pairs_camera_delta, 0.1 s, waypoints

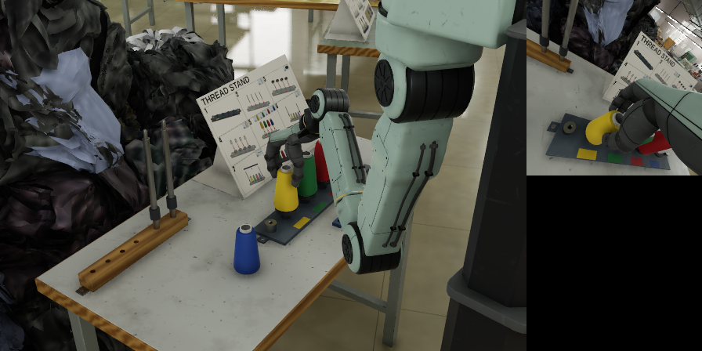R 57 -1 1558, 1 86 51, -62 -40 68, 45, tips 19 23 149, 31 87 150, 9 87 150, -13 52 67. Camera 1695, -1 -86 -51

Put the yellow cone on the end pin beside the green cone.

position x=+0 y=-14 z=-8 rotation rx=-0.3 ry=-0.1 rz=-0.1 grip=+16 thumb thumb_x=+0 thumb_y=-8 thumb_z=+0 index index_x=+0 index_y=+10 index_z=+0 middle middle_x=+0 middle_y=+10 middle_z=+0 ring ring_x=+0 ring_y=-3 ring_z=+7
